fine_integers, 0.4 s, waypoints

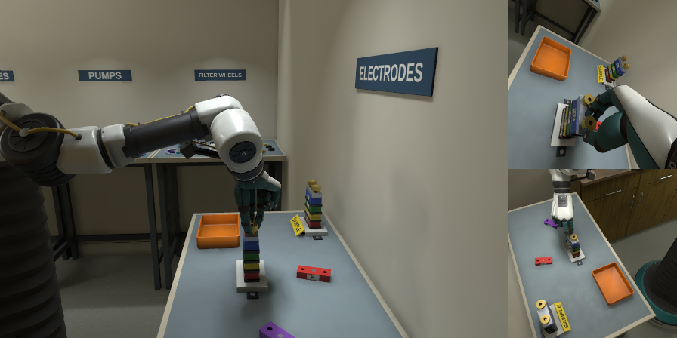R 479 -554 139, 0 0 -100, 80 59 0, 18, tips 16 30 124, 24 63 126, 7 63 125, -10 43 56, -22 42 50. Base. Camera 110 -1108 432, 54 80 -26, 83 -56 0
47924,-55404,13857,14128,28012,-11,1836,1582,2997,12396,2380,6323,12571,658,6343,12521,-996,4301,5566,-2192,4178,5049,0,0,0

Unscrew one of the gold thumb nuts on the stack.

47876,-55386,13921,12591,28782,165,341,1653,4471,11959,2281,5455,12241,601,5609,12227,-1008,4326,5555,-2088,4014,5207,-21,56,2
